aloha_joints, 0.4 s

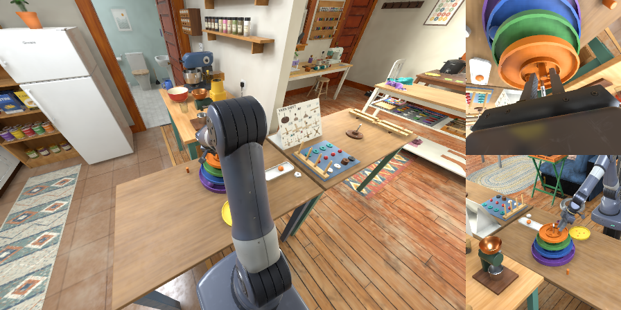R joints 6 33 88 -28 38 55, 585 -121 201, 37 -33 -87, 67 75 0, 26. Torso joints 516. Base. Head -30 42. Camera 14 112 749, 64 -37 -67, -49 -87 0
[0.106, 0.572, 1.538, -0.496, 0.660, 0.959, 0.24, 0.516, 0.000, 0.000, 0.000, -0.516, 0.734]

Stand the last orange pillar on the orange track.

[0.024, 0.583, 1.453, -0.504, 0.793, 1.071, 0.27, 0.516, 0.000, 0.000, 0.000, -0.516, 0.735]
